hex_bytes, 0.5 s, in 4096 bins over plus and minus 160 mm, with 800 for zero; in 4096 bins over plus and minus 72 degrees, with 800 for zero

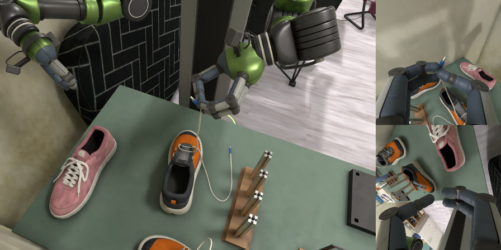R -269 518 454, 45 87 -21, -60 47 64, 13, tips 0 -16 129, 12 14 131, -12 14 131. L 37 377 290, -67 37 -64, -60 24 76, 0, tips 0 5 129, 12 -7 132, -12 -5 131. Base. Camera 790, 4 83 56, 100 -4 0

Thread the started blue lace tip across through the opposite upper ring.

800800800800800800E5680080080080080080080080080084B7E67DB800800800FFF800800800800800800800800800800800800
